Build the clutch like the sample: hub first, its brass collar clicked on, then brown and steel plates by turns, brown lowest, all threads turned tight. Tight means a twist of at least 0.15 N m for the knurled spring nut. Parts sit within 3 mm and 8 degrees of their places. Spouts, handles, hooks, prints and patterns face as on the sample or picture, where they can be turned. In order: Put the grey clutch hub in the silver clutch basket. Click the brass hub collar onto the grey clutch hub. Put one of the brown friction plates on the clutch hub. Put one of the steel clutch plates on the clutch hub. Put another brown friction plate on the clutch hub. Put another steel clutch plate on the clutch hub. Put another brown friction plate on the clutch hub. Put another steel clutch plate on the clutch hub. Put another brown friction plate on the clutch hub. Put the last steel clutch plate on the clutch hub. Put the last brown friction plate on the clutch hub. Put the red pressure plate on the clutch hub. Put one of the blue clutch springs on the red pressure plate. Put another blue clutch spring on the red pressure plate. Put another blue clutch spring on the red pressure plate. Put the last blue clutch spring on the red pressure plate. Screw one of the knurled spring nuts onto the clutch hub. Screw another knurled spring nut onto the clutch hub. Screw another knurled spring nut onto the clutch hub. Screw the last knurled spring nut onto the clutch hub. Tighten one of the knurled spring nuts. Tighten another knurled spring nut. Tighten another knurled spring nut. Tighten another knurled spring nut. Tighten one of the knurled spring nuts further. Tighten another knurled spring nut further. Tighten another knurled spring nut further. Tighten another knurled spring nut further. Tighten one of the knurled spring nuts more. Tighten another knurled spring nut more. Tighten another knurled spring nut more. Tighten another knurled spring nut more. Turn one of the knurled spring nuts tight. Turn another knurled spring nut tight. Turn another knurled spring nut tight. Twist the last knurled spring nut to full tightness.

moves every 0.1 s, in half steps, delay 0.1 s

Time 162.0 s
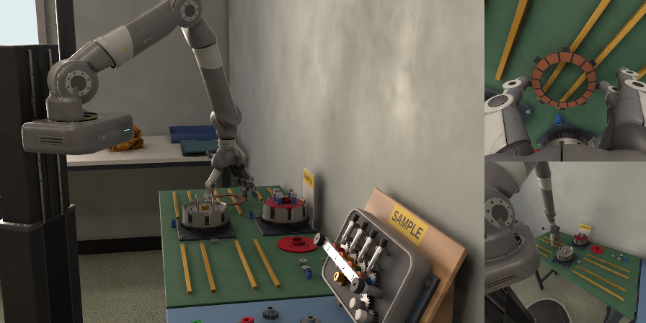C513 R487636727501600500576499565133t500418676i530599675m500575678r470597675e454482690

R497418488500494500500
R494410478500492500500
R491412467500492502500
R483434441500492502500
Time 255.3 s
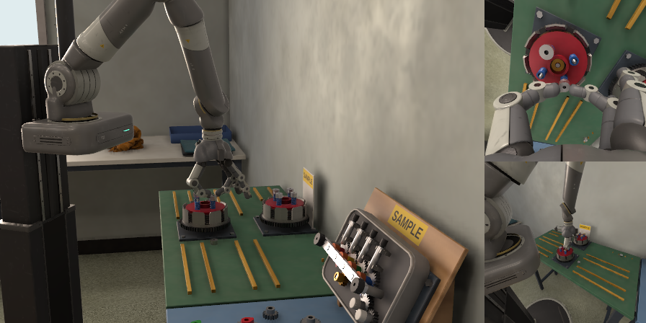C513 R477619666500600500593500537014t500479658i530601674m500517660r470600674e449465624

R500502498500596500500
R500502498500596500500e498492522
R500502498500596500500
R498502500502594500500
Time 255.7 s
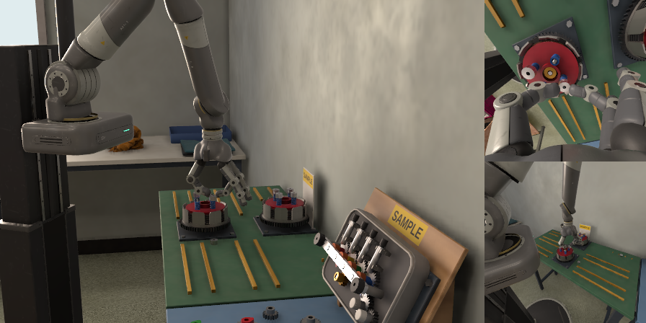C513 R477620665500600500594500465014t500479658i530601674m500517660r470600674e448463630

R498502500502594500500
R498502500500596500500
R498502500500596500500
R498502500500594500500
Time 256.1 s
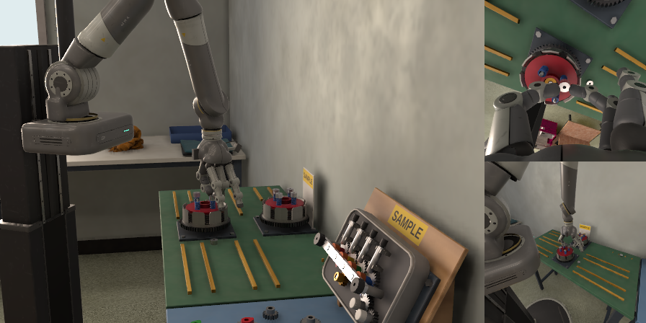C513 R477620665500600500546500411014t500479658i530601674m500517660r470600674e447460637

R498502500500594502500e498496528
R498502500500594502500
R498502500500596500500
R498502502500596500500
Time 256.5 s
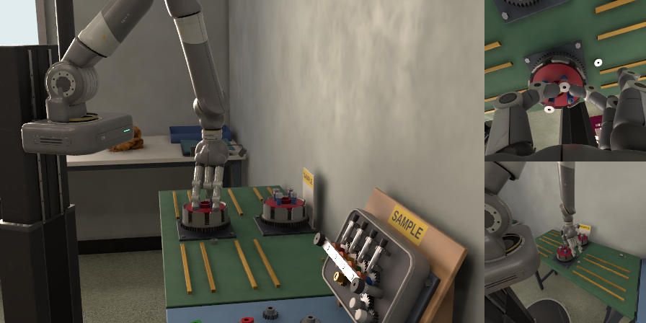C513 R477620665500600500475500403014t500479658i530601674m500517660r470600674e446459644

R500502502500596500500e498498528
R500502502500592500500
R500502502500584500500
R500502502500578500500
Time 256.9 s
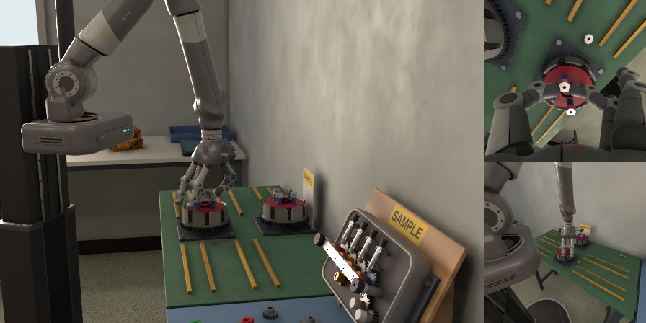C513 R477620665500600500417500444014t500479658i530601674m500517660r470600674e445458651

R500502502500574500500
R500502502500574500500
R500502502500574500500
R500502500500576500500
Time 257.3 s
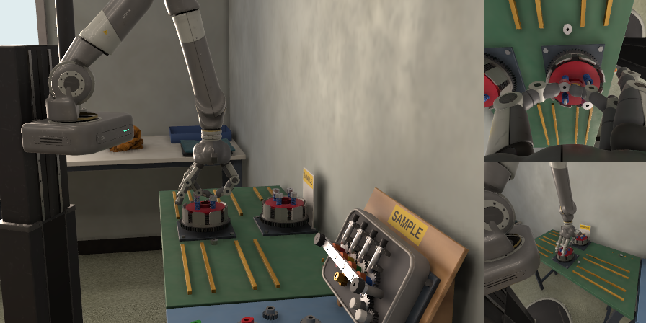C513 R477620666500600500400500500014t500479658i530601674m500517660r470600674e443457662

R500502500500576500500
R500502500498572500500
R498502500498564500500e478526602
R500502500500546500500e481526584
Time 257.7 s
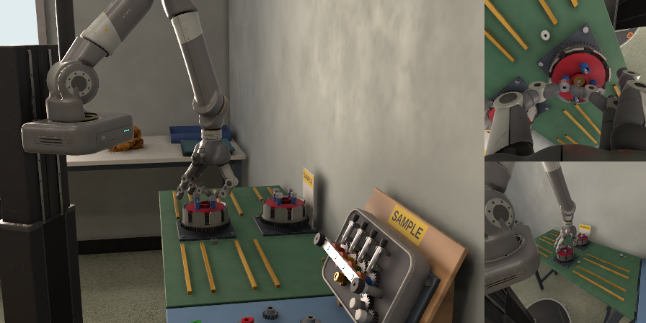C513 R477620666500600500416500554014t500479658i530601674m500517660r470600674e439460679

R500502500500522500500
hold
hold
R500502500m500496499
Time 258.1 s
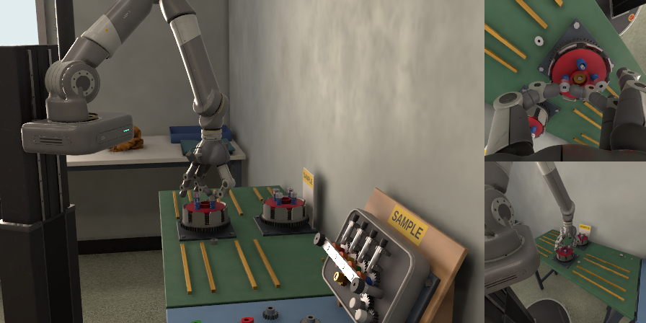C513 R477620666500600500425500567014t500479658i530601674m500517660r470600674e437463689

Rt500501500m500499500
Rt500499500m500501500
Rt500498500m500502500
Rt500496500m500504500
Rt500497500
Ri500507496m500503500r500507496
Ri500515490r500514491
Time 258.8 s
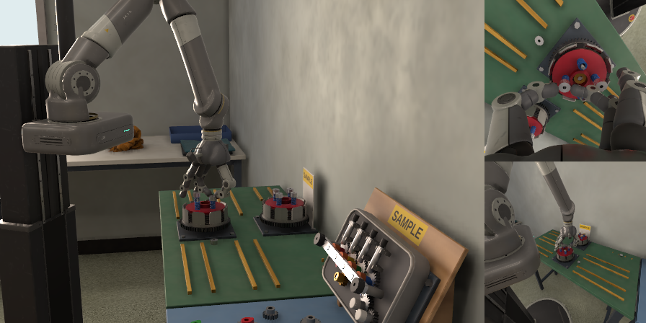C513 R477620666500600500425500566020t500476658i530601674m500520660r470600674e437463690

Ri500516490r500516490
Ri500515489m500501500r500513491
Ri500510492r500509493
Rr500508494
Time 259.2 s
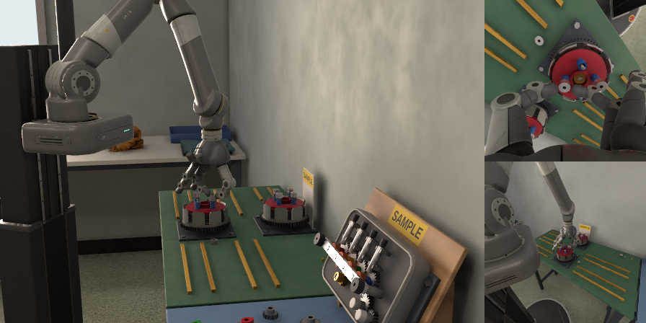C513 R477620666500600500425500566023t500476658i530619662m500521660r470616664e437463690

hold
R500498500i500505496r500503497
R500490500r500501499
R500482500500498500500t500498500m500502500e483494511
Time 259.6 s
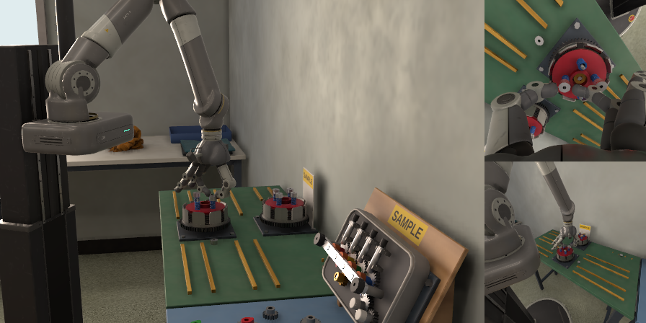C513 R477620666500600500425500566023t500475658i530621660m500522660r470624658e437463690

R504474496500478500500e478494520
R511470489500454500500e479496518
R522478480500434500500e497494490
R530488469500418500500e519492462
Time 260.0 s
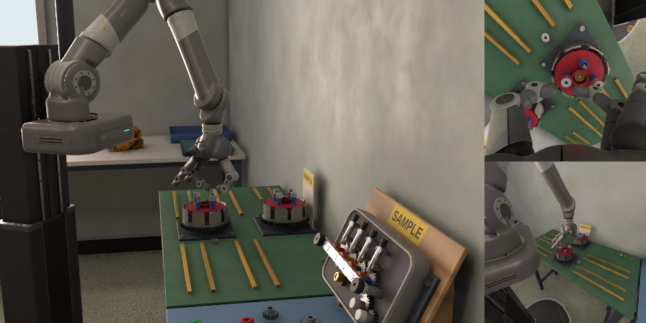C513 R478614665500600500414500552026t500474658i530624657m500524660r470625657e433462692

R535500463500412500500e534494447
R539508463500410500500
R539510463500412500500
R539510463500412500500
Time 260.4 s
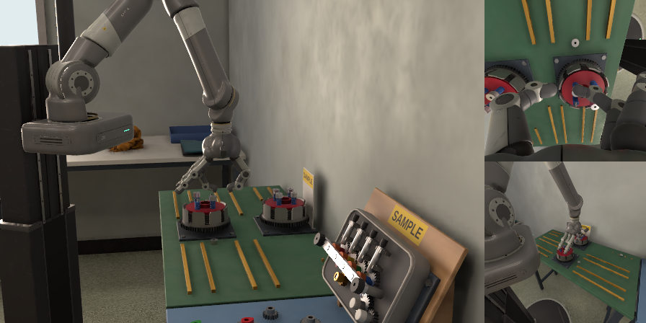C513 R485614657500600500401500488027t500474658i530625657m500524660r470625657e439461682

R539510463500412498500
R539510461500410498500
R539512461500410500500
R537512463500412500500
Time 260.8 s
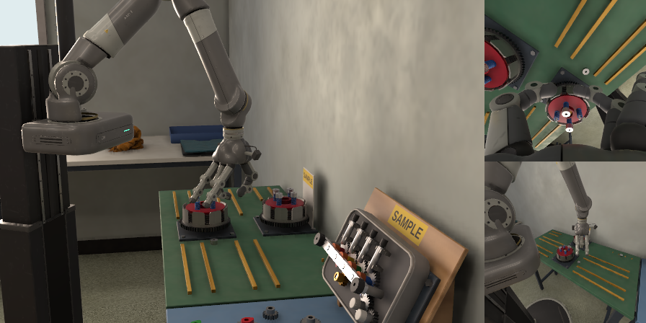C513 R494616649500600500432500427027t500474658i530625657m500524660r470625657e447462669

R539510463500412500500
R539510461500412498500
R537512461500412498500
R537510463500412500500
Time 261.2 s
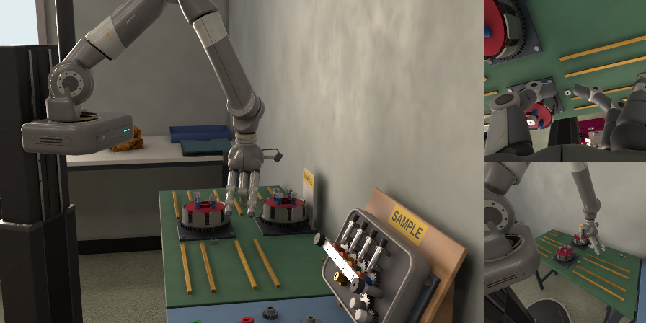C513 R502618641500600500486500401027t500474658i530625657m500524660r470625657e453466657

R539510463500412500500
R539512463500412500500
R539510461500412500500
R537510461500412500500
